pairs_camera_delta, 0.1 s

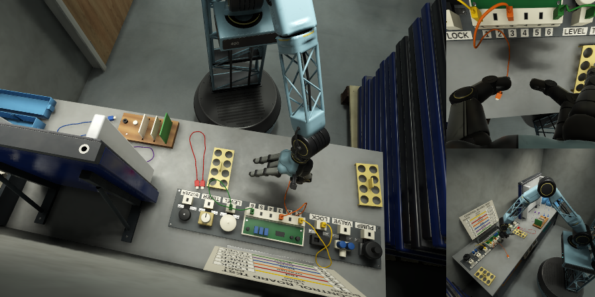R 237 112 1032, -7 48 87, -96 -27 8, 34, tips 0 -30 158, 30 125 156, 0 28 160, -30 122 160. Base. Camera 1140, -3 -37 -93

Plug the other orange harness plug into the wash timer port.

position x=+32 y=-24 z=+31 rotation rx=+13.1 ry=+7.5 rz=+6.9 middle middle_x=+0 middle_y=+1 middle_z=-1 ring ring_x=+0 ring_y=+3 ring_z=-3 | base forward=+0 left=+0 turn_left=+0.0
